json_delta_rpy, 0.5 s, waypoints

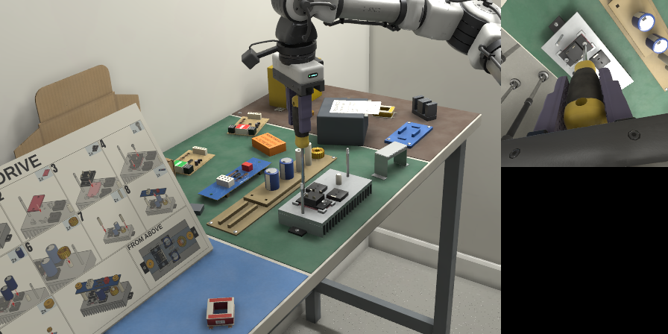R 648 232 202, 0 0 -100, 100 -9 0, 31. Base. Camera -306 831 697, 79 -41 -46, -49 -87 -7

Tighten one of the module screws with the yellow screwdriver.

{"arm": {"position": {"x": -2.1, "y": -1.5, "z": 0.8}, "rotation": {"roll": -0.1, "pitch": 0.0, "yaw": 61.3}, "grip": 0.20}}
